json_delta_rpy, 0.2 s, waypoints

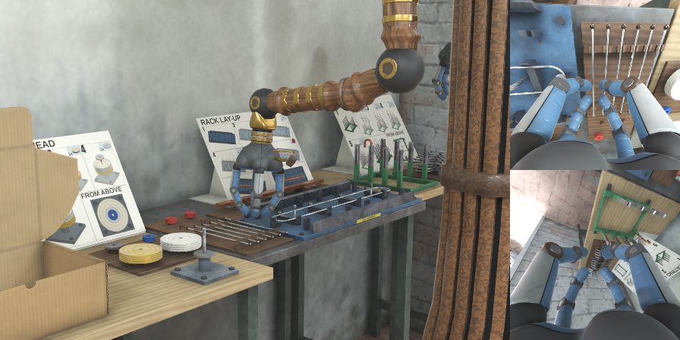R 501 -376 1128, 31 -10 -95, 93 -19 32, 44, tips 0 -32 179, 31 0 178, 0 31 178, -31 0 178. L 379 432 868, -4 13 -99, -89 45 10, 26, tips 0 23 179, 22 0 179, 0 -23 178, -22 0 179. Base. Camera -1326 1398 1353, 85 -48 -19, -49 -87 0

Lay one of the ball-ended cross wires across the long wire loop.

{"right": {"position": {"x": 0.1, "y": 0.0, "z": 0.0}, "thumb": {"thumb_x": 0.0, "thumb_y": -0.7, "thumb_z": -0.9}, "index": {"index_x": 0.3, "index_y": 0.0, "index_z": 0.1}, "middle": {"middle_x": 0.0, "middle_y": 0.3, "middle_z": 0.1}, "ring": {"ring_x": -0.3, "ring_y": 0.0, "ring_z": 0.1}}, "left": {"position": {"x": -0.7, "y": -0.3, "z": -9.5}, "rotation": {"roll": -0.1, "pitch": 0.0, "yaw": 0.0}, "grip": 0.07, "thumb": {"thumb_x": 0.0, "thumb_y": -4.0, "thumb_z": -1.5}, "index": {"index_x": -5.5, "index_y": 0.0, "index_z": -2.0}, "middle": {"middle_x": 0.0, "middle_y": 4.5, "middle_z": -2.0}, "ring": {"ring_x": 5.0, "ring_y": 0.0, "ring_z": -2.0}}, "base": {"forward": -0.1, "left": 0.0, "turn_left": 0.0}}
